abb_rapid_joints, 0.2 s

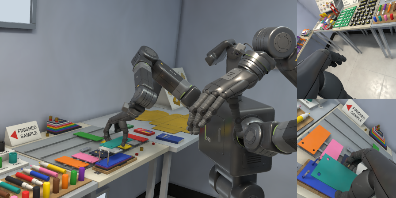R joints 136 30 -121 123 86 -90 133, 433 -169 101, 0 0 -100, 67 -74 0, 53, tips 15 12 124, 24 80 125, 6 81 125, -10 42 56, -22 42 51. L joints 19 112 24 88 110 -89 7, 381 494 354, 0 0 -100, -100 0 0, 96, tips 15 12 123, 21 -106 124, 4 -106 125, -13 -107 122, -28 -104 102. Torso joints 212. Base. Camera 788 1195 556, -32 -93 -19, -95 31 10
T_ROB_R: MoveAbsJ [136.0,30.1,-121.2,123.4,85.9,-90.0,132.7], vmax, fine, tool0;
T_ROB_R: g_MoveTo 53.3;
T_ROB_R: Set_thumb [15.4,12.3,124.3];
T_ROB_R: Set_index [24.1,80.5,125.3];
T_ROB_R: Set_middle [5.9,80.6,125.2];
T_ROB_R: Set_ring [-10.4,41.9,56.3];
T_ROB_R: Set_little [-21.9,41.7,50.9];
T_ROB_L: MoveAbsJ [19.4,112.0,24.0,87.6,110.0,-88.7,6.6], vmax, fine, tool0;
T_ROB_L: g_MoveTo 96.0;
T_ROB_L: Set_thumb [15.0,12.0,123.1];
T_ROB_L: Set_index [21.1,-105.6,124.2];
T_ROB_L: Set_middle [4.0,-106.2,125.3];
T_ROB_L: Set_ring [-12.6,-106.9,121.5];
T_ROB_L: Set_little [-28.2,-104.4,102.2];
Set_torso [212.4];
Set_base [0.0,0.0,0.0];

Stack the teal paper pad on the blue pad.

T_ROB_R: MoveAbsJ [135.3,29.0,-121.0,122.1,85.8,-89.9,132.7], vmax, fine, tool0;
T_ROB_R: g_MoveTo 38.3;
T_ROB_R: Set_thumb [15.9,25.6,123.4];
T_ROB_R: Set_index [23.6,74.2,124.6];
T_ROB_R: Set_middle [6.4,74.2,123.5];
T_ROB_R: Set_ring [-10.6,42.1,56.2];
T_ROB_R: Set_little [-21.4,41.7,50.7];
